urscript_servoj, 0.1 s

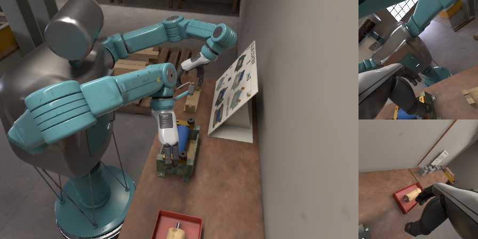R joints 152 23 -118 110 107 -102 144, 482 -182 219, 0 1 -100, 30 -95 -1, 59, tips 15 10 124, 24 84 125, 6 84 125. L joints 120 31 -88 77 137 -114 -103, 481 173 221, 0 -1 -100, 95 32 0, 60, tips 15 -9 124, 24 -84 125, 6 -84 125. Torso joints 167. Base. Camera 581 -613 767, -13 72 -68, 98 19 2
servoj([2.6459, 0.4040, -2.0603, 1.9248, 1.8660, -1.7790, 2.5122]) # right
rq_move(98) # right
set_thumb([0.015, 0.010, 0.124]) # right
set_index([0.024, 0.084, 0.125]) # right
set_middle([0.006, 0.084, 0.125]) # right
servoj([2.0885, 0.5425, -1.5272, 1.3355, 2.3907, -1.9946, -1.7944]) # left
rq_move(96) # left
set_thumb([0.015, -0.009, 0.124]) # left
set_index([0.024, -0.084, 0.125]) # left
set_middle([0.006, -0.084, 0.125]) # left
set_torso([0.167])
set_base([0.000, 0.000, 0.0000])

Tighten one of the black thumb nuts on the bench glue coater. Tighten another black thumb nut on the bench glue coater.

servoj([2.6681, 0.4405, -2.0664, 1.9413, 1.8683, -1.7971, 2.4881]) # right
rq_move(97) # right
set_middle([0.006, 0.085, 0.125]) # right
servoj([2.1127, 0.5663, -1.5481, 1.3434, 2.4104, -2.0155, -1.8103]) # left
rq_move(97) # left
set_thumb([0.015, -0.010, 0.124]) # left
